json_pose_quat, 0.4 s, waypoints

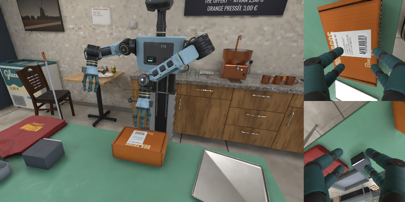R 403 -332 1047, 34 0 -94, 47 87 18, 40, tips 19 -28 131, 19 28 131, -19 28 131, -19 -28 131. L 479 13 926, 37 1 -93, -93 6 -37, 53, tips 19 41 130, 19 -28 132, -19 -27 131, -19 42 130. Base. Camera 1120 253 1364, -88 -25 -41, -29 96 2
{"right": {"position": [0.403, -0.332, 1.047], "rotation": [0.169, 0.254, 0.951, 0.047], "gripper": 0.040, "thumb": [0.019, -0.028, 0.131], "index": [0.019, 0.028, 0.131], "middle": [-0.019, 0.028, 0.131], "ring": [-0.019, -0.028, 0.131]}, "left": {"position": [0.479, 0.013, 0.926], "rotation": [0.142, -0.673, 0.715, -0.126], "gripper": 0.053, "thumb": [0.019, 0.041, 0.130], "index": [0.019, -0.028, 0.132], "middle": [-0.019, -0.027, 0.131], "ring": [-0.019, 0.042, 0.130]}, "base": [0.000, 0.000, 0.000]}

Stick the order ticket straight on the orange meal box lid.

{"right": {"position": [0.401, -0.331, 1.047], "ring": [-0.019, -0.029, 0.131]}, "left": {"position": [0.454, 0.131, 0.986], "rotation": [0.159, -0.515, 0.838, -0.090], "gripper": 0.041, "thumb": [0.019, 0.028, 0.132], "index": [0.019, -0.028, 0.131], "middle": [-0.019, -0.028, 0.131], "ring": [-0.019, 0.029, 0.131]}}
